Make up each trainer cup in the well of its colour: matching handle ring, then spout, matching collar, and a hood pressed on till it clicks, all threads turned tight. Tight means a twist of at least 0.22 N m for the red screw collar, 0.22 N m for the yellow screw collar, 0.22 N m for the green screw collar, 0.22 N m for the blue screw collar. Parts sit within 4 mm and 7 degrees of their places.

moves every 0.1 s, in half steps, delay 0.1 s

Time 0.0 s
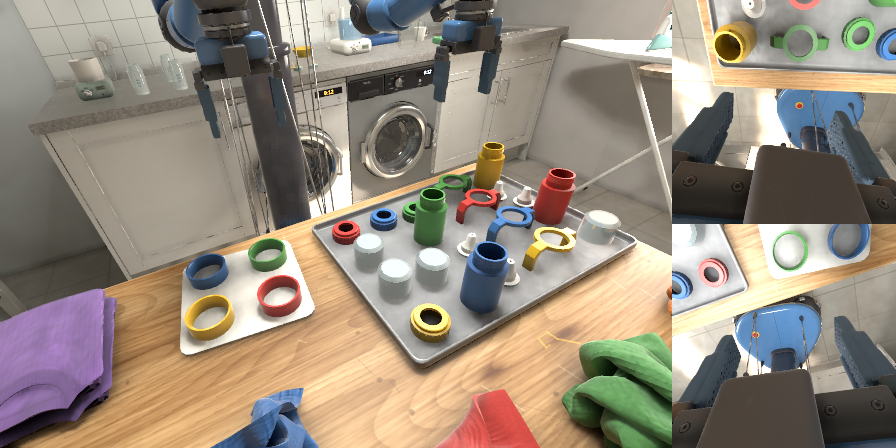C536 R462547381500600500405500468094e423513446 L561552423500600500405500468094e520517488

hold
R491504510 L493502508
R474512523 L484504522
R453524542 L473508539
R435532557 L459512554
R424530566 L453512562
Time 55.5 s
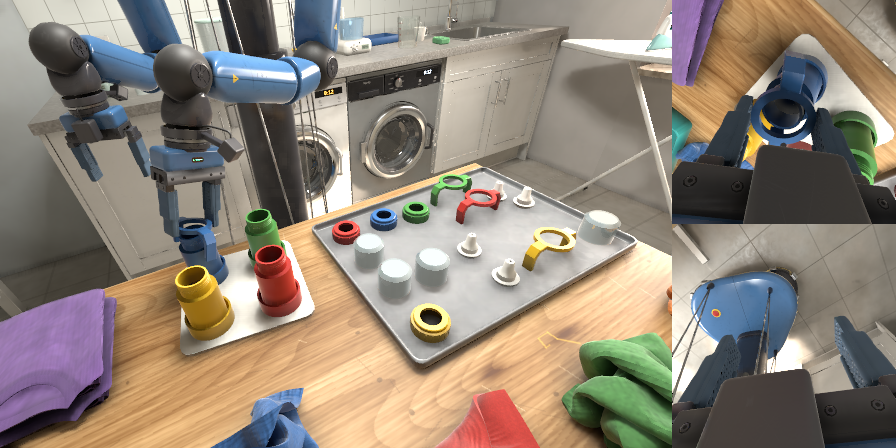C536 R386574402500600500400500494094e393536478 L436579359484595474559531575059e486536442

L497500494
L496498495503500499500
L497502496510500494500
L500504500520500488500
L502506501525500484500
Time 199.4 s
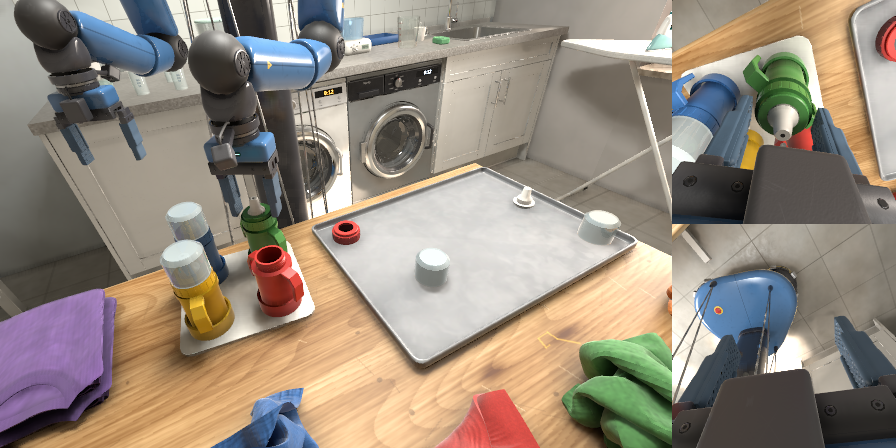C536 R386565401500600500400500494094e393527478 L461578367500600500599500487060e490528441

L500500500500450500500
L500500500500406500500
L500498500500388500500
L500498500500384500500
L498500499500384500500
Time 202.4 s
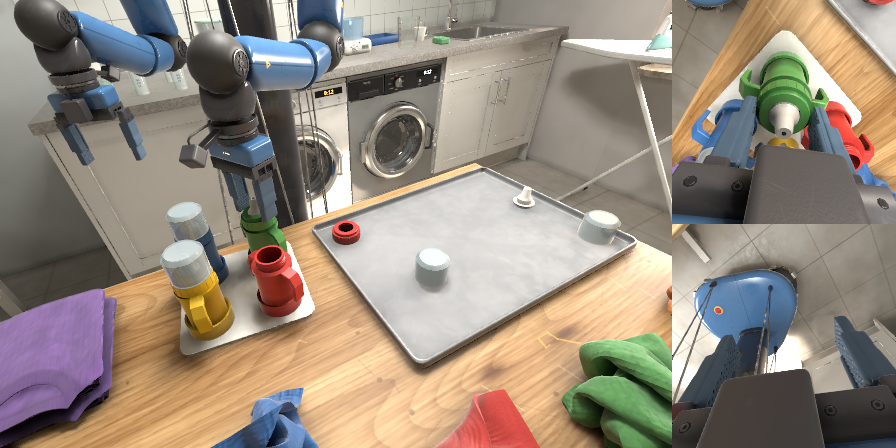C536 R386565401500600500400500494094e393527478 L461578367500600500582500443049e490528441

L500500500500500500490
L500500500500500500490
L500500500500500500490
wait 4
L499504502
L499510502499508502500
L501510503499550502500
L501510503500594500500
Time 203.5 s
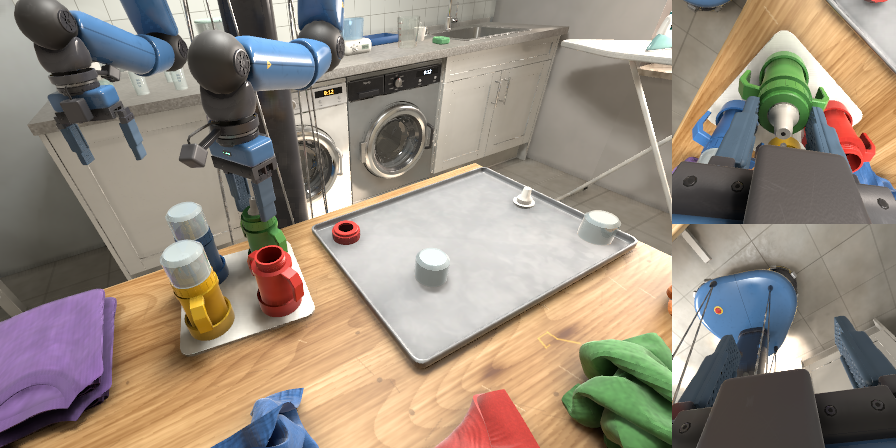C536 R386565402500600500400500493094e393527478 L461578367500600500578500437048e490528441

L499510502501614498500
L500510500501618498500
L502510501500618500500
L501510503500618500500
L501510503500618500500
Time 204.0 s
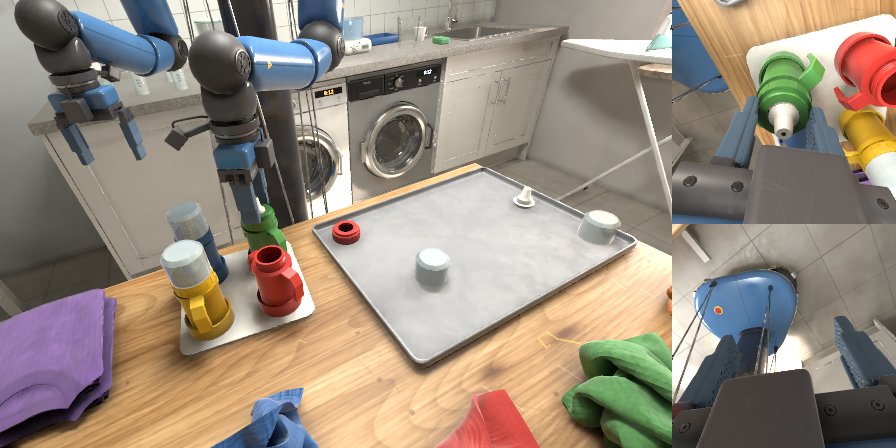C536 R386565402500600500400500494094e393527478 L461578367500600499482499402048e490528441

L502510501500618500500
L502510501501618498500
L501510503501618498500
L501510503500618500500
L501510503502618501500
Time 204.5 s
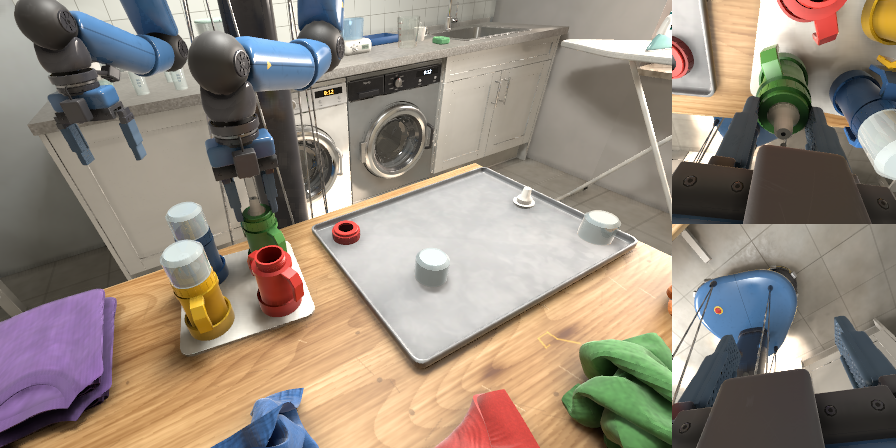C536 R386565402500600500400500494094e393527478 L461579367500600499404500473048e490528441

L501510503503616499500
L501510503501618498500
L501510503500618500500
L501510503502618501500
L501510503501618498500
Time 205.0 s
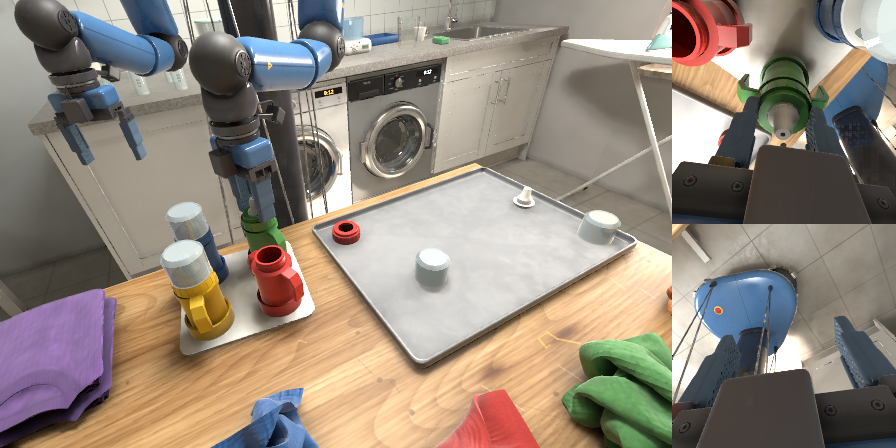C536 R386565402500600500400500494094e393527478 L461579367500600500426500567048e490528441

L501510503501618498500
L501510503501618498500
L501510503501618498500
L501510503500618500500
L501510503502618501500
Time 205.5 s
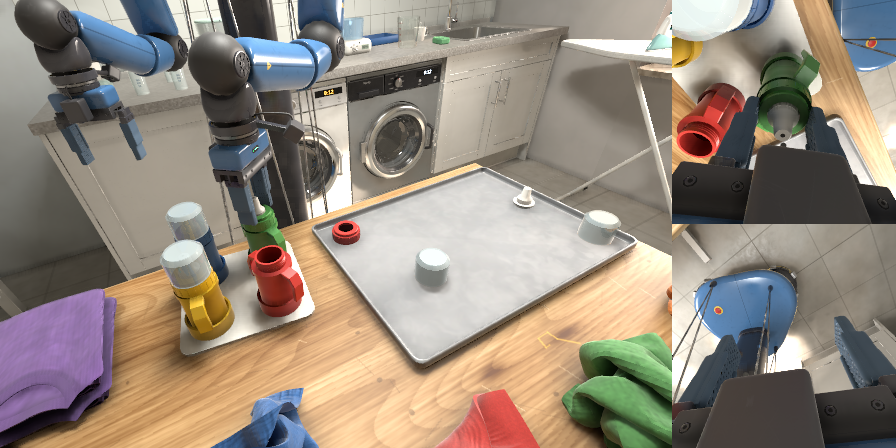C536 R386565402500600500400500494094e393527478 L461579367500600499538500593048e490528441

L501510503503618499500
L501510503501618498500
L501510503500618500500
L501510503500610500500
L501504503500568500500
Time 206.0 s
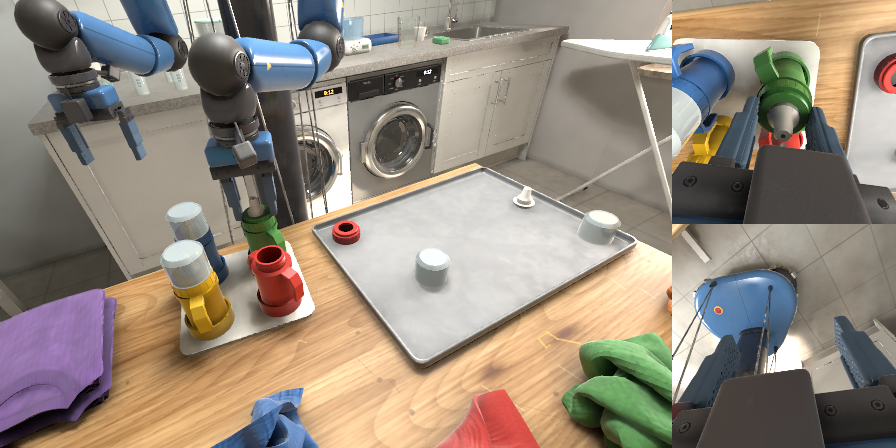C536 R386565402500600500400500494094e393527478 L461579367500600499600500507048e490528441

L502500501503524499511
hold
L500498500
hold
hold
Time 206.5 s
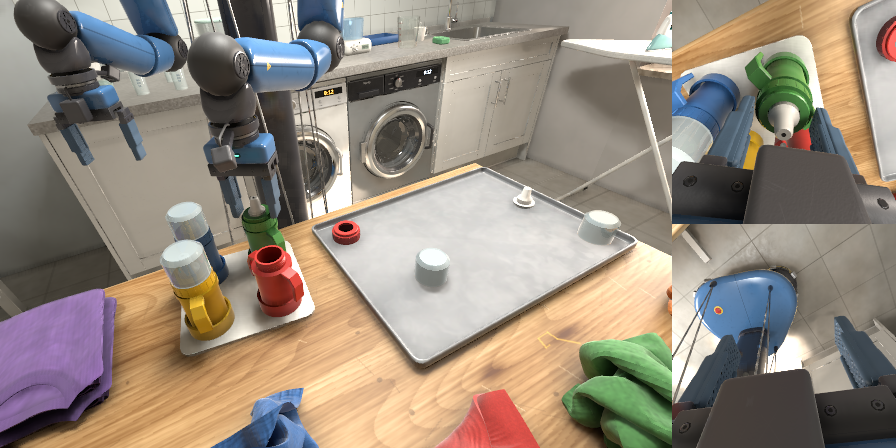C536 R386565401500600500400500494094e393527478 L461579367500600500599500487059e490528441

L500500500
L500500500500494500500
L500500500500456500500
L500500500498416499500
L500500500498398499500
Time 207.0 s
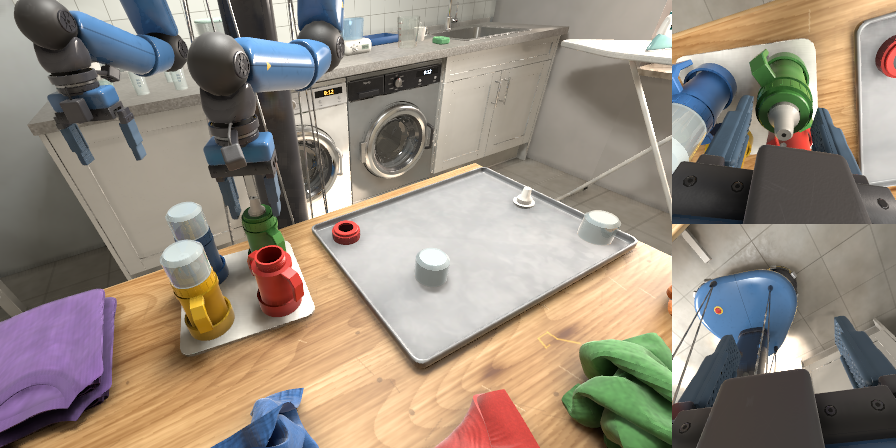C536 R386565401500600500400500494094e393527478 L461579367500600500599500511059e490528441

L500500500500396500500
L500500500500396500500
L500500500500396500500
L500500500500396500500
L500500500500402500460
